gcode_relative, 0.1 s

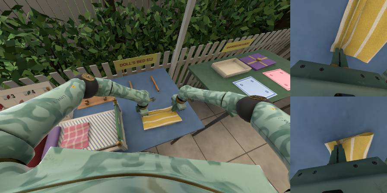R 471 -182 821, -7 16 -99, -92 -38 0, 2. L 415 50 822, -2 3 -100, -92 -39 0, 2. Base. Head 4 54. Camera 105 6 1483, 58 4 -81, 8 -100 0

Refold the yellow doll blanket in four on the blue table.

T1 G91 G1 X1.4 Y0.5 Z-0.9 A0.0 B0.0 C0.0 S0.0
T2 G91 G1 X1.2 Y0.4 Z-0.4 A0.0 B0.0 C0.0 S0.0
